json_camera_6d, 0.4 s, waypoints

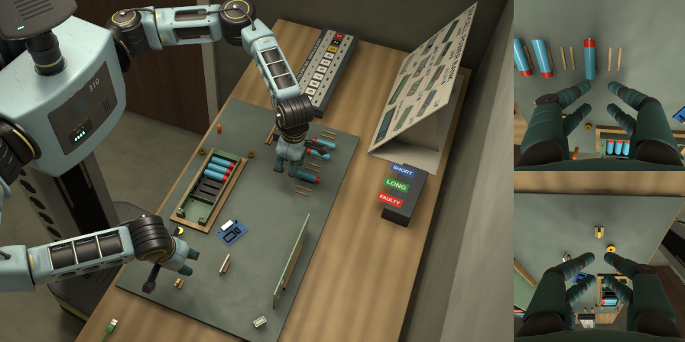R -174 198 1220, 11 34 94, -93 -29 21, 12, tips 19 -14 131, 19 14 131, -19 14 131, -19 -14 131. L 87 -15 1414, 1 54 84, -39 78 -49, 23, tips 19 19 130, 19 -20 131, -19 -20 130, -19 19 131. Base. Camera 1199, 0 -60 -80
{"right": {"position": [-0.174, 0.198, 1.220], "rotation": [-0.345, 0.895, -0.283, -0.932, -0.292, 0.214], "gripper": 0.012, "thumb": [0.019, -0.014, 0.131], "index": [0.019, 0.014, 0.131], "middle": [-0.019, 0.014, 0.131], "ring": [-0.019, -0.014, 0.131]}, "left": {"position": [0.087, -0.015, 1.414], "rotation": [0.920, 0.326, -0.217, -0.391, 0.777, -0.493], "gripper": 0.023, "thumb": [0.019, 0.019, 0.130], "index": [0.019, -0.020, 0.131], "middle": [-0.019, -0.020, 0.130], "ring": [-0.019, 0.019, 0.131]}, "base": [0.000, 0.000, 0.000]}

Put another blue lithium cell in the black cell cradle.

{"right": {"position": [-0.174, 0.199, 1.220], "rotation": [-0.345, 0.895, -0.282, -0.932, -0.293, 0.213], "gripper": 0.012, "thumb": [0.019, -0.014, 0.131], "index": [0.019, 0.014, 0.131], "middle": [-0.019, 0.014, 0.131], "ring": [-0.019, -0.014, 0.131]}, "left": {"position": [0.137, -0.003, 1.431], "rotation": [0.920, 0.314, -0.233, -0.391, 0.741, -0.546], "gripper": 0.023, "thumb": [0.019, 0.019, 0.130], "index": [0.019, -0.019, 0.131], "middle": [-0.019, -0.020, 0.130], "ring": [-0.019, 0.019, 0.131]}, "base": [0.000, 0.000, 0.000]}
